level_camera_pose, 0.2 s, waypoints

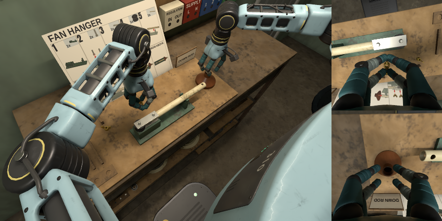R 206 530 551, 1 100 1, -78 1 -62, 25, tips 19 -21 131, 19 21 131, -19 21 131, -19 -21 131. L -55 494 346, 5 99 -10, -88 0 -48, 0, tips 19 6 130, 19 -5 131, -19 -7 131, -19 7 130. Base. Camera 625, 4 84 54, 100 -5 0
R552632388501600501422501438025t500500500i500500500m500500500r500500500 L486624337505599490412500452000t500500500i500500500m500500500r500500500 B500500500

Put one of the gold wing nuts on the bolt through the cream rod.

L489623339507599491423499436000t500490495i500517491m500517491r500483491
